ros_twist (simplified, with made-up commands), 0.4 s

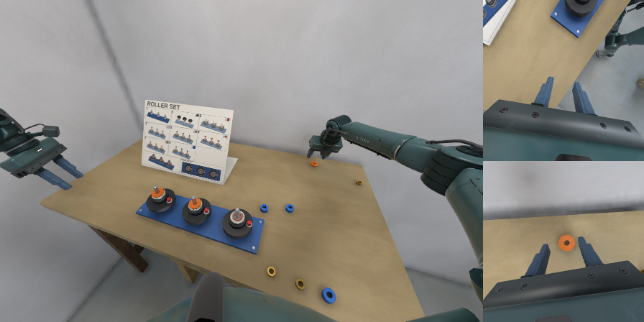R 648 -445 57, 40 -11 -91, -29 -96 -1, 55. L 540 439 146, -3 -34 -94, -100 9 0, 38. Base. Camera 115 -14 490, 78 -12 -61, -16 -99 0

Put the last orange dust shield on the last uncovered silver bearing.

right_twist: {linear: {x: 0.005, y: -0.012, z: -0.048}, angular: {x: 0.00, y: -0.01, z: -0.02}}
right_gripper: {position: 0.055}
left_twist: {linear: {x: 0.000, y: 0.000, z: 0.000}, angular: {x: 0.00, y: 0.00, z: 0.00}}
left_gripper: {position: 0.038}
cmd_vel: {linear: {x: 0.000, y: 0.000}, angular: {z: 0.000}}
